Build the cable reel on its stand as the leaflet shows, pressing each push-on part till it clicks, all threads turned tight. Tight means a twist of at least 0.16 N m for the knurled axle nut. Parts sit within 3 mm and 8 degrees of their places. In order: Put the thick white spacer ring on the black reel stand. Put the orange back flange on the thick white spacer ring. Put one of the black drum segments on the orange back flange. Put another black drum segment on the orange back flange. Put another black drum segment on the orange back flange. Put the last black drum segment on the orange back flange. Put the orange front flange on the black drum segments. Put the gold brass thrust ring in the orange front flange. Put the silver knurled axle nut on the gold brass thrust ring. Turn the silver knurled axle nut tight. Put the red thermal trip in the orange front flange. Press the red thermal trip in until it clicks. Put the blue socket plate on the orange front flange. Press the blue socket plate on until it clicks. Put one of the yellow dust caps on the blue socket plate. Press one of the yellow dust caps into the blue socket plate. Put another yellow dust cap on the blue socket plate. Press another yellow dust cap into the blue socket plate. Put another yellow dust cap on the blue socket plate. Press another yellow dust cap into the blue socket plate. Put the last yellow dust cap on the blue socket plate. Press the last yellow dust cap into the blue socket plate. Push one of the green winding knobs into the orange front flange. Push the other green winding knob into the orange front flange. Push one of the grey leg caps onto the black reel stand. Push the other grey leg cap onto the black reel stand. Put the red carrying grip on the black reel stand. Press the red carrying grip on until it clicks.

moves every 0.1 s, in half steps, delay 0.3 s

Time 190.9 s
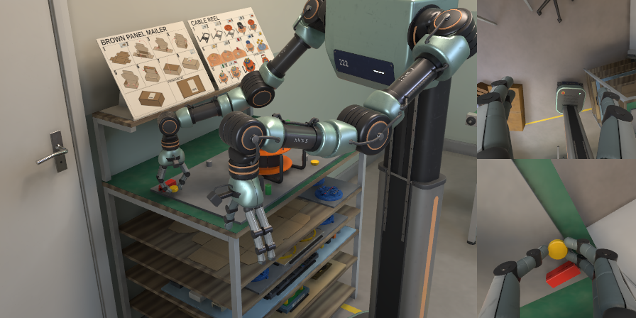C523 R436695662500600500407500463023t500480645i512519646m488520646e512615676 L499641484500600500448500586126t500575645i512426647m488426647e566598525

R504496500
hold
R504496500500500500500
hold
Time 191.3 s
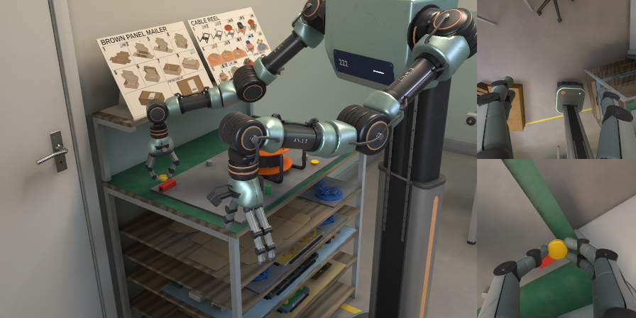C523 R428686662500600500407500463023t500480645i512519646m488520646e506610674 L499641484500600500448500586126t500575645i512426647m488426647e566598525

B498499500
B492497498
B484495497
B475492495
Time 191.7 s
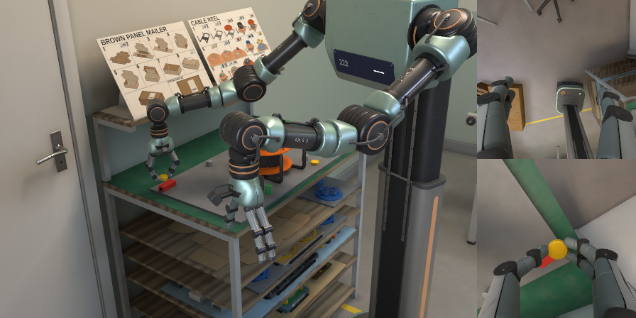C523 R429686662500600500407500463023t500480645i512519646m488520646e506610674 L499641484500600500448500586126t500575645i512426647m488426647e566598525

B468489493
B460486491
B453484490
B448482489
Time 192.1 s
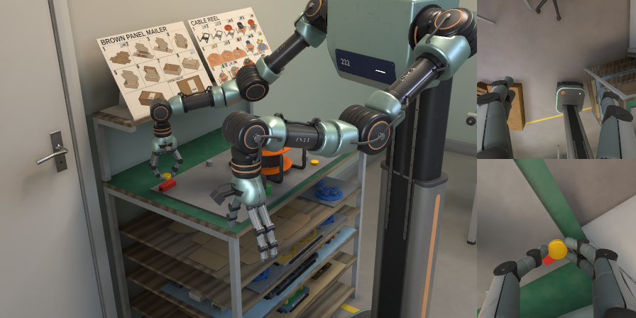C523 R432686667500600501407500464023t500480645i512519646m488520646e511610680 L501641489501600500449500586126t500575645i512426647m488426647e570598530

B443480488
B438478487
B435478487
B432477486
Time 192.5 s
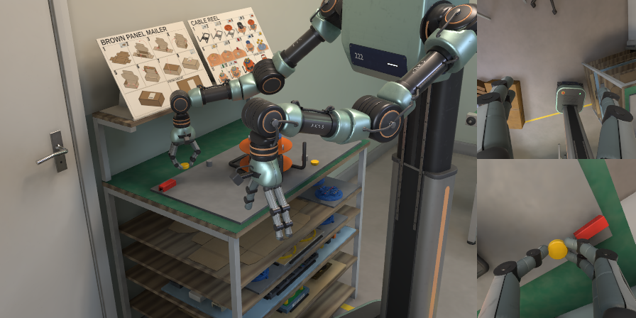C523 R447686689500600500406500467023t500480645i512519646m488520646e525610698 L511641508500600500451500587126t500575645i512426647m488426647e580598546

B433477486
B431477485
B432477485
B435478486
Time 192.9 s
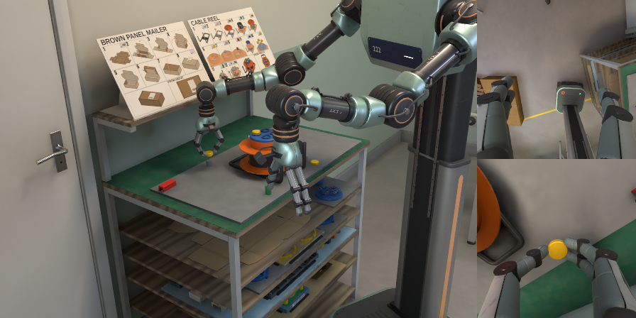C523 R469686717500600500404500470023t500480645i512519646m488520646e547610723 L525641534500600500455500589126t500575645i512426647m488426647e596598569

B438479487
B442480488
B447482489
B454484490
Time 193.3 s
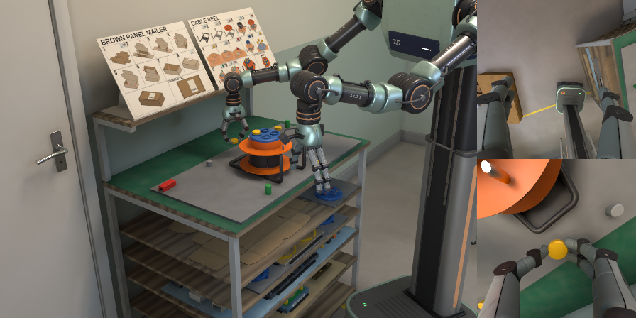C523 R492686746500600500403500475023t500480645i512519646m488520646e571610748 L541641561500600500459500591126t500575645i512426647m488426647e613597593

B460486491
B467488493
B476492495
B484495497
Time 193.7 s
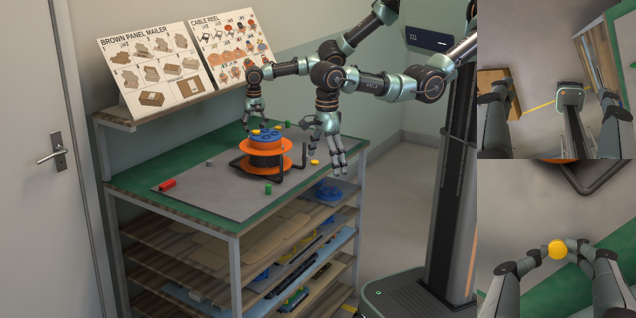C523 R513686768500600500402500478023t500480645i512519646m488520646e590610767 L555640582500600500462500592126t500575645i512426647m488426647e627597611

B492497498
hold
hold
hold
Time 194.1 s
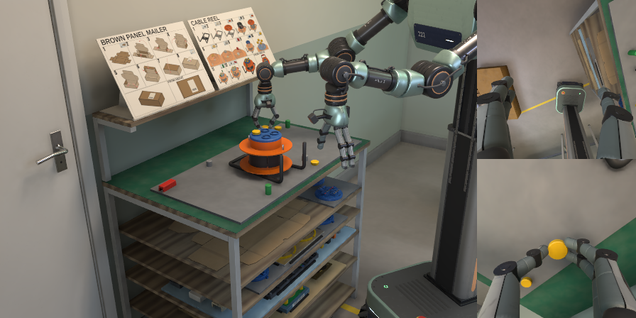C523 R523686779500600500402500480023t500480645i512519646m488520646e600610776 L562640592500600500463500593126t500575645i512426647m488426647e635597619

hold
hold
hold
hold
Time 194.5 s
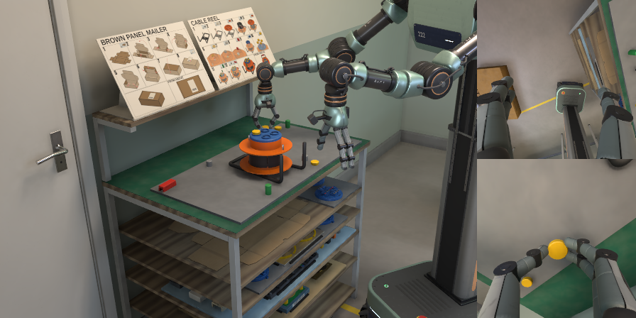C523 R522686779500600500402500480023t500480645i512519646m488520646e601610777 L562641591500600500463500593126t500575645i512426647m488426647e635597620

hold
hold
hold
R502474464500482500500
